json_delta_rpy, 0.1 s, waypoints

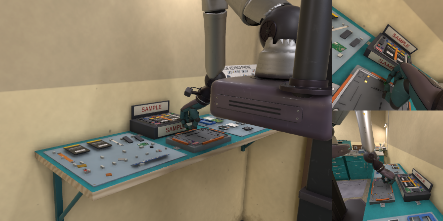R 498 -177 34, 0 0 -100, 99 -12 0, 0, tips 18 36 107, 19 55 108, 7 44 65, -10 41 58, -22 41 52. Base. Camera -255 677 355, 70 -68 -21, -69 -72 3

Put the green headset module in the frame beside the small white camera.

{"arm": {"position": {"x": -7.7, "y": -97.8, "z": -6.0}, "rotation": {"roll": 0.0, "pitch": -0.1, "yaw": 1.8}, "thumb": {"thumb_x": 0.3, "thumb_y": 3.8, "thumb_z": -1.7}, "index": {"index_x": 0.7, "index_y": -4.1, "index_z": -2.2}, "middle": {"middle_x": 0.0, "middle_y": 0.0, "middle_z": -0.1}, "ring": {"ring_x": 0.6, "ring_y": -0.5, "ring_z": 0.5}, "little": {"little_x": 0.5, "little_y": -0.1, "little_z": -0.1}}, "base": {"forward": 0.1, "left": -0.2, "turn_left": 0.0}}
